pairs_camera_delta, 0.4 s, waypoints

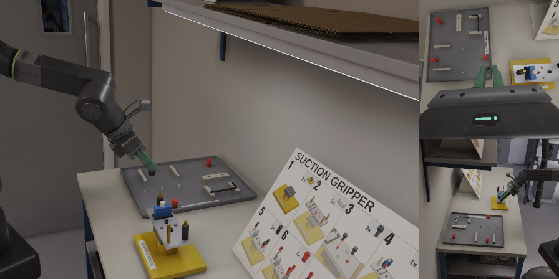R -155 65 1075, 49 68 55, 42 37 -83, 15. Base. Camera 644, 6 -92 -38

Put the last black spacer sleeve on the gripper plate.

position x=+47 y=+41 z=-142 rotation rx=-1.5 ry=+13.7 rz=+5.7 grip=-15 | base forward=+0 left=+0 turn_left=+0.0
